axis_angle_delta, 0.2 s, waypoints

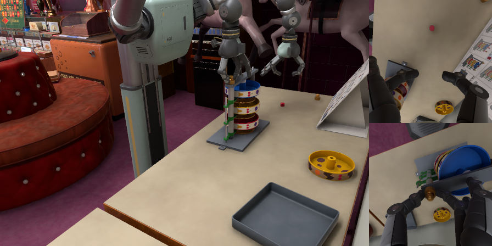R 470 -139 1058, -1 4 -100, 23 97 3, 17, tips 0 -19 144, 23 78 145, 0 16 147, -23 78 144. L 565 213 982, 0 0 -100, 94 34 0, 43, tips 0 31 129, 23 -102 129, 0 -30 131, -23 -103 129. Base. Camera 942 -1075 1385, -54 73 -43, 82 57 -6

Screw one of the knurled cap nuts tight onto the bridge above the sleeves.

right position: 0.0 0.2 0.0; rotation: 0.01 0.04 -1.00 27.2; gripper: 0.3; thumb: 0.0 1.8 -0.7; index: 0.0 0.0 0.0; middle: 0.0 -2.8 -1.4; ring: 0.0 0.0 0.0
left position: 0.0 0.1 0.0; rotation: -0.58 0.67 -0.46 0.4; thumb: 0.0 0.1 0.0; index: 0.0 0.0 0.0; middle: 0.0 0.0 0.0; ring: 0.0 0.0 0.0
base: 0.0 0.0 0.0
